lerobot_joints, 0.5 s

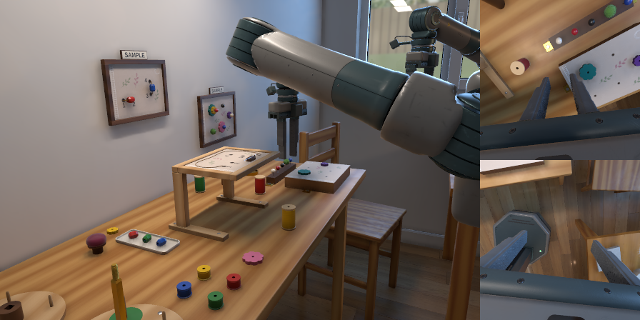R joints 129 68 -89 131 -54 107 -111, 363 -341 247, 0 0 -100, 0 -100 0, 128. L joints 113 12 -108 86 113 -79 66, 621 -7 114, 0 0 -100, -6 -100 0, 40. Torso joints 555. Base. Camera -62 858 380, 70 -67 -25, -70 -72 -3
{"right_j1.pos": 128.7, "right_j2.pos": 67.9, "right_j3.pos": -89.2, "right_j4.pos": 130.8, "right_j5.pos": -54.0, "right_j6.pos": 107.0, "right_j7.pos": -111.4, "right_grip.pos": 100, "left_j1.pos": 112.5, "left_j2.pos": 11.6, "left_j3.pos": -107.8, "left_j4.pos": 86.0, "left_j5.pos": 113.1, "left_j6.pos": -79.1, "left_j7.pos": 65.5, "left_grip.pos": 31, "t1.pos": 554.9, "forward.pos": 0.0, "left.pos": 0.0, "turn_left.pos": 0.0}

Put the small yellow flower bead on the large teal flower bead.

{"right_j1.pos": 128.8, "right_j2.pos": 67.9, "right_j3.pos": -89.2, "right_j4.pos": 130.7, "right_j5.pos": -54.0, "right_j6.pos": 107.1, "right_j7.pos": -111.5, "right_grip.pos": 100, "left_j1.pos": 117.9, "left_j2.pos": 23.8, "left_j3.pos": -108.1, "left_j4.pos": 84.9, "left_j5.pos": 115.9, "left_j6.pos": -86.8, "left_j7.pos": 58.0, "left_grip.pos": 31, "t1.pos": 554.0, "forward.pos": -0.2, "left.pos": 0.1, "turn_left.pos": 0.0}
